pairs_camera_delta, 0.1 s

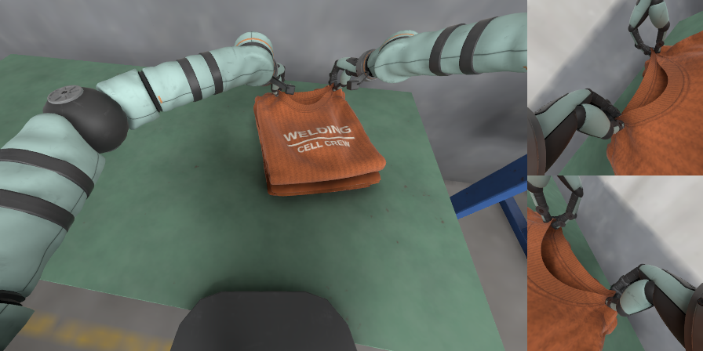R 207 -260 590, -9 33 94, -34 -90 28, 0, tips 13 36 102, 17 47 105, 4 46 103. L 38 -238 578, 7 37 93, -34 88 -32, 0, tips 13 -38 102, 17 -48 105, 4 -45 103. Base. Head 0 45. Camera 470, 0 -53 -85

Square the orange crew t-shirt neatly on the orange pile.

R: position x=+0 y=-3 z=-4 rotation rx=-2.8 ry=+1.1 rz=+0.1 grip=+1 thumb thumb_x=+2 thumb_y=+10 thumb_z=-4 index index_x=+0 index_y=-9 index_z=-3 middle middle_x=+0 middle_y=-1 middle_z=-1 | L: position x=+1 y=-4 z=-5 rotation rx=-1.8 ry=-1.3 rz=-0.4 grip=+1 thumb thumb_x=+2 thumb_y=-9 thumb_z=-3 index index_x=+0 index_y=+10 index_z=-4 middle middle_x=+0 middle_y=+0 middle_z=+0 | base forward=+0 left=+0 turn_left=+0.0 | head pan=+0.0 tilt=-0.1
